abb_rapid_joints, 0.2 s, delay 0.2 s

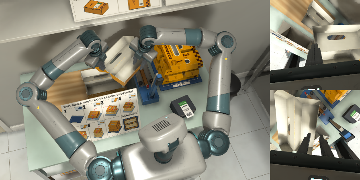R joints 110 26 -86 105 -75 92 133, 565 -51 431, 12 9 -99, -78 -61 -15, 34. L joints 99 34 -74 102 100 -100 115, 598 131 420, 9 -14 -99, 70 -70 16, 0. Torso joints 846. Base. Camera -165 203 1578, 45 -15 -88, -26 -97 3
T_ROB_R: MoveAbsJ [110.2,25.9,-85.6,104.6,-75.1,91.8,132.5], vmax, fine, tool0;
T_ROB_R: g_MoveTo 33.9;
T_ROB_L: MoveAbsJ [99.2,34.2,-73.5,102.0,100.0,-99.9,115.4], vmax, fine, tool0;
T_ROB_L: g_MoveTo 0.0;
Set_torso [845.8];
Set_base [0.0,0.0,0.0];

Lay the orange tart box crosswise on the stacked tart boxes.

T_ROB_R: MoveAbsJ [107.5,24.8,-87.6,104.4,-77.2,90.7,132.7], vmax, fine, tool0;
T_ROB_L: MoveAbsJ [99.2,34.1,-73.5,101.9,99.9,-99.8,115.3], vmax, fine, tool0;
Set_base [0.0,0.1,0.0];
